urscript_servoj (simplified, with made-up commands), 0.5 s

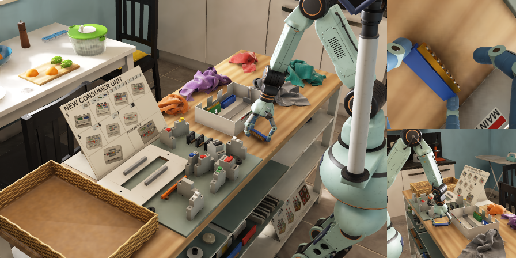R joints 1 25 132 55 21 -64, 368 64 32, 9 29 -95, 98 15 14, 85, tips 0 -58 146, 32 19 145, -48 30 147. Torso joints 301. Base. Camera -359 1491 1074, 50 -68 -54, -81 -59 0
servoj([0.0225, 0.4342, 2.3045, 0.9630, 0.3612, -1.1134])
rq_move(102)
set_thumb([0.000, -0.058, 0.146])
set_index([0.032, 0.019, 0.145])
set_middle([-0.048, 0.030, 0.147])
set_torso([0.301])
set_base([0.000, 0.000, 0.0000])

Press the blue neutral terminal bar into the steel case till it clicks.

servoj([0.2829, 0.5292, 2.3279, 1.3718, 0.7353, -1.7600])
rq_move(129)
set_thumb([0.000, -0.045, 0.146])
set_index([0.031, 0.018, 0.145])
set_middle([-0.035, 0.012, 0.146])
set_base([0.000, 0.000, 0.0001])
